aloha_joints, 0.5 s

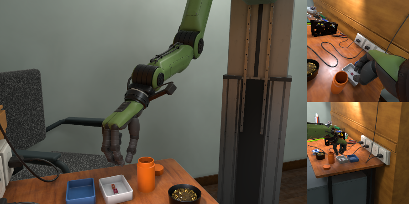R joints 16 6 62 -34 23, 595 -216 72, 16 14 -98, 94 -33 11, 11, tips 15 35 123, 23 60 125, 6 61 125, -10 40 66. Torso joints 861. Camera 1073 99 323, -88 -44 -20, -45 90 0
[0.277, 0.104, 1.081, -0.593, 0.407, 0.11, 0.015, 0.035, 0.123, 0.023, 0.060, 0.125, 0.006, 0.061, 0.125, -0.010, 0.040, 0.066, 0.861]

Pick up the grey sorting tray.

[0.380, 0.094, 0.722, -0.324, 0.399, 0.08, 0.015, 0.033, 0.124, 0.023, 0.062, 0.125, 0.006, 0.061, 0.125, -0.010, 0.040, 0.066, 0.861]
